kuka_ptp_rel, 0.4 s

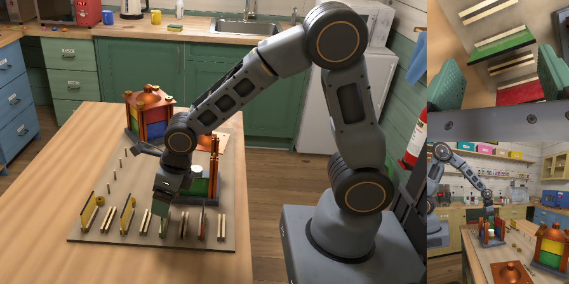R joints 4 15 122 -3 31 9, 470 -37 103, 20 -4 -98, -21 -98 0, 82. Torso joints 512. Base. Camera 363 598 649, 1 -86 -52, -100 -4 5

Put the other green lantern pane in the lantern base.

PTP_REL {A1 -1.71, A2 2.77, A3 -4.47, A4 -3.88, A5 7.93, A6 34.56}
GRIP(25.8)
